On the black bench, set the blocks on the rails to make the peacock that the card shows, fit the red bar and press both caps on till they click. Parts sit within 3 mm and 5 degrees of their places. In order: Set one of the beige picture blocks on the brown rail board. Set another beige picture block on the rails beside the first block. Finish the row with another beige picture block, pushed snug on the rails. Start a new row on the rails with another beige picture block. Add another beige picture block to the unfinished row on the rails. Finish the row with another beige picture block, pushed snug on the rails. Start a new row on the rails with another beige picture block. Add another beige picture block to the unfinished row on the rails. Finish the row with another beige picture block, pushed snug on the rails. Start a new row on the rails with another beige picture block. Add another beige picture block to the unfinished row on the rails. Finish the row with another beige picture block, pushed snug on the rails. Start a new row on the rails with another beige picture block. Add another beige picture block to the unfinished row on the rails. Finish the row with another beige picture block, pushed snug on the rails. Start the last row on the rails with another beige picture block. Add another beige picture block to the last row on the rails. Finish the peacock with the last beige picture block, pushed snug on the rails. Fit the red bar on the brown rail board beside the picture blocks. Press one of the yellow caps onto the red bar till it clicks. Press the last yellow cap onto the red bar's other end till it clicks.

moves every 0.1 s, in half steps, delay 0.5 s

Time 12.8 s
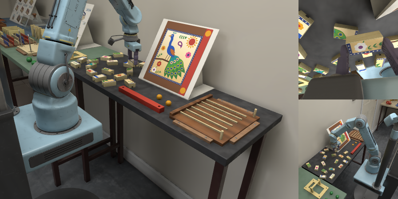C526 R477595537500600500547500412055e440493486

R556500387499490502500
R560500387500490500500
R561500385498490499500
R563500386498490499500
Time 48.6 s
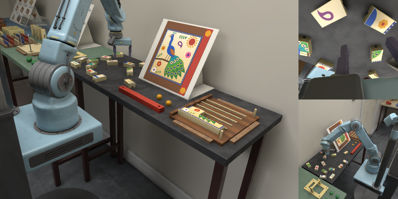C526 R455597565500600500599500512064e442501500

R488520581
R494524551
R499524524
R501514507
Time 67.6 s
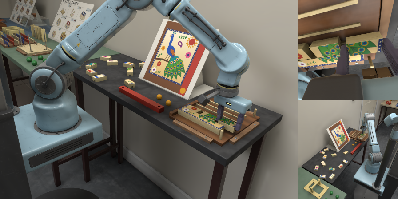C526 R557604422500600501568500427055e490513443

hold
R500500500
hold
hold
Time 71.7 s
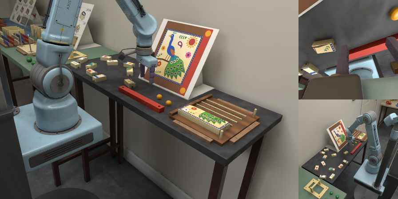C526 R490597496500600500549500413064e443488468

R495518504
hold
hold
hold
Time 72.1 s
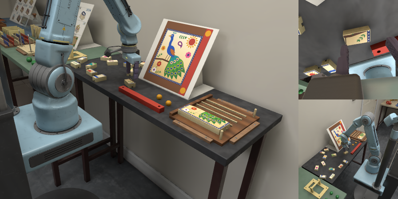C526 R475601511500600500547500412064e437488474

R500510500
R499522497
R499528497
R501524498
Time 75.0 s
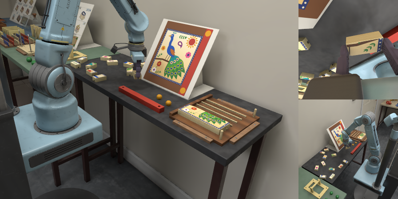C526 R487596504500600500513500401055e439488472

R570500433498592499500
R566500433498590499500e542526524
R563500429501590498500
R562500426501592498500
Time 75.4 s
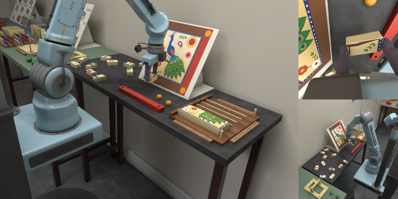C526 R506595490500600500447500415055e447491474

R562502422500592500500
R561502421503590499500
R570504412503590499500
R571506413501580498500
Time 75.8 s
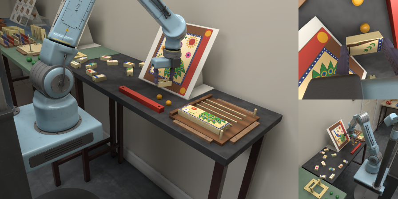C526 R521595476500600500405500469055e456495478

R570512421500556500500
R559516438501528498500
R538522461
R518522482498502499500
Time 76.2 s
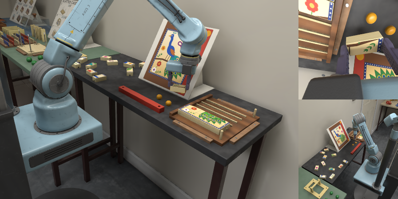C526 R534595460500600501407499537055e468503480

R507514495
hold
hold
hold
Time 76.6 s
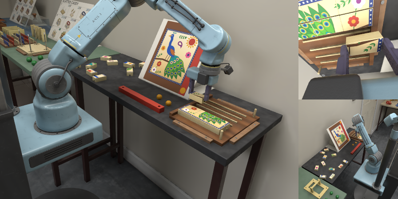C526 R549597443500600502431498573055e483513477

R499510502
R500518500
R498522499
R498518499
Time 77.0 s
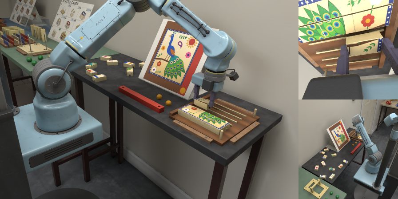C526 R552600441501600502432499573055e487516476

R498516499
R500512500
R500510500
R500506500502500501510
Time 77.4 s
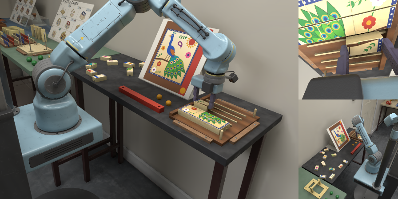C526 R552602441501600501432499573055e487517476

R500504500502500501503
hold
hold
hold
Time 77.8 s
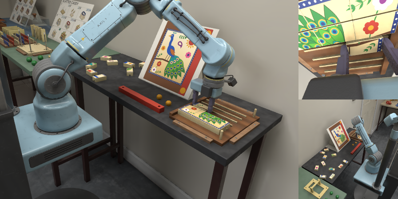C526 R551605441501600501432499573055e489518477

hold
hold
hold
R500484500
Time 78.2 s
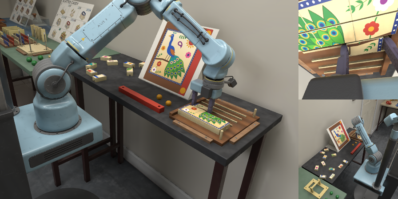C526 R551606441500600502432498573058e489519476

R496470503
R483464516500498500500
R465466534498494499506
R442472560500486500500
R424482578500476500500
R416490590500466500500
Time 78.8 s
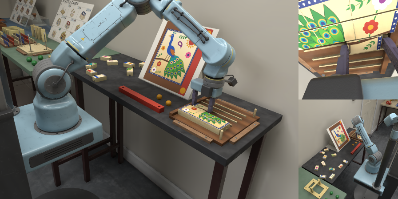C526 R551604441500600502432498573058e489518476

R415496591500462500500
R413498595497456501500
R412498597497452501500
R412498597497448501500
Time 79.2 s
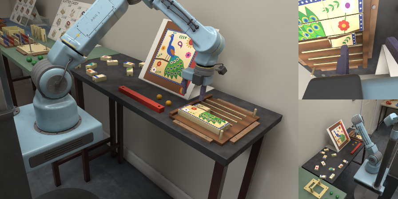C526 R542598450500600502426499568064e479511480

R411500598499444502500
R411500598499442502500
R408500601500440500500
R404500604500438500500
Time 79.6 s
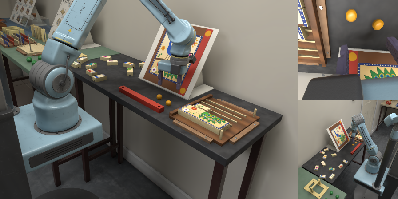C526 R523597470500600501409500542064e460501485

R406500600500440500500
R404500599499440502500
R400500599499440502500
R400500599502442501500
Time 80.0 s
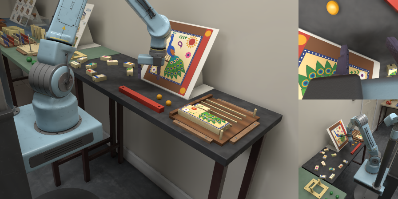C526 R503597492500600500400500501064e444494486

R399500597502446501500
R397500596500448500500
R399502592499454502500
R399502592499458502500
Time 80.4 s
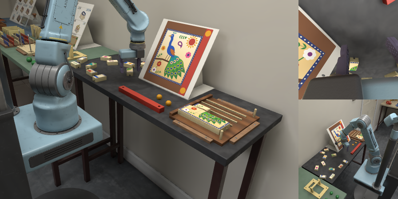C526 R483597513500600499410500456064e432491485

R402502591502464501500
R402506587502470501500
R405508584500478500500
R424514569500490500500
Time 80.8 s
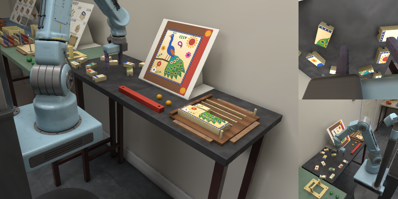C526 R460597534501600500435500424064e423491488

R438518556
R463522533
R483524516
R497516505
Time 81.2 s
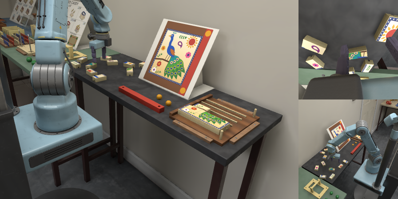C526 R439598553500600500456500410064e415495495

hold
hold
R500514500
R500528500
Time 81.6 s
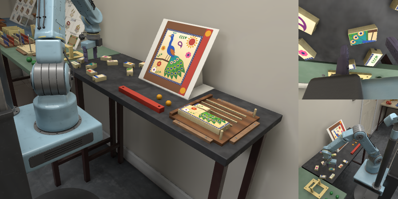C526 R428602563500600500458500409064e409500503

R500532500
R501526498
R499516497
hold
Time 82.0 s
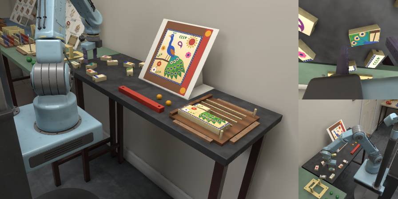C526 R428603564500600500458500409064e408501505

hold
R500500500500500500460
R500500500500500500460
R500500500500500500460
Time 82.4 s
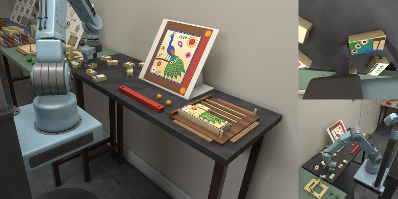C526 R428609563500600500458500409064e409503508

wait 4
R500500500500500500460
R500500500500500500490
R500500500500500500490
R500500500500500500490
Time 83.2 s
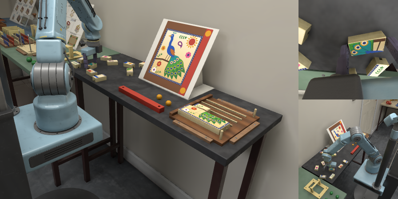C526 R428610563500600500458500409063e408503508

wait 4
R500484500
R503466499
R512448490
R528444476500504500500
R558450449500512500500
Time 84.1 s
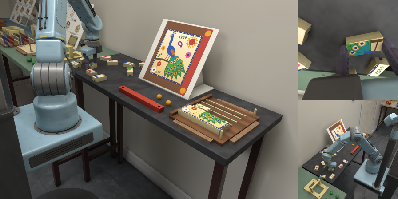C526 R428610563500600500458500409055e409503508

R583464426500522500500
R597480412500530500500
R600490410500534500500
R605496405500540500500
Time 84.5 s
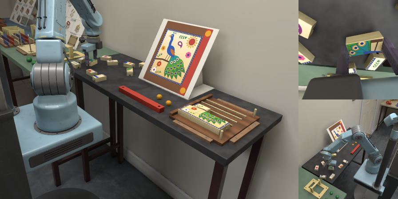C526 R428603563500600500458500409055e409500504

R603498404498544499500
R604500403498548499500
R605500401498550499500
R603500400500552500500
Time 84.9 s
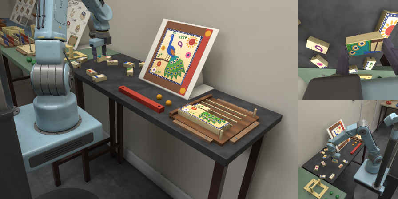C526 R444595548500600501445500416055e416493492

R603500400500556500500
R602500397498558499500
R597500399498556499500
R598500397500554500500
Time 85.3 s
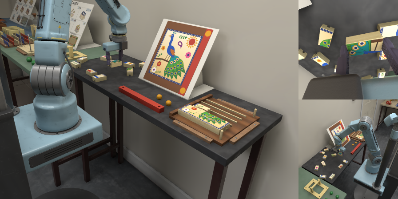C526 R467595528500600500421500438055e424490485

R598500397500554500500
R595500398498556499500
R593500397499554497500
R592500399501552498500
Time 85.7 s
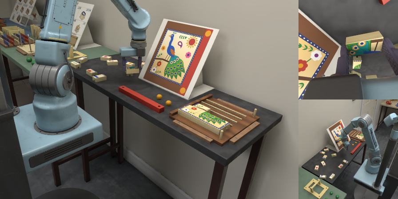C526 R489595506500600500403500475055e433490483

R592500399501550498500
R593502402501546498500
R589502404501540498500
R590502402501538498500
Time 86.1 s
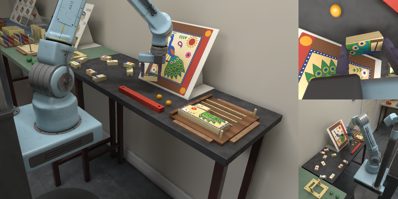C526 R510595484499600500401499516055e446494484

R591502405501532498500
R590504407501526498500
R588508412500518500500
R575512428
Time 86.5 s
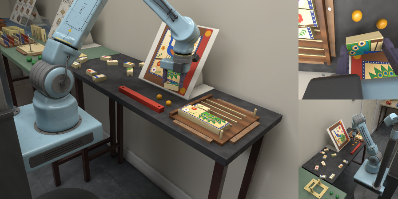C526 R530595463500600501414500551055e464501483

R562518444
R541520465
R520522483
R506514496
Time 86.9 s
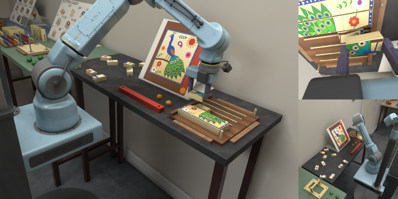C526 R549595442501600501429500571055e483512476

hold
hold
hold
hold
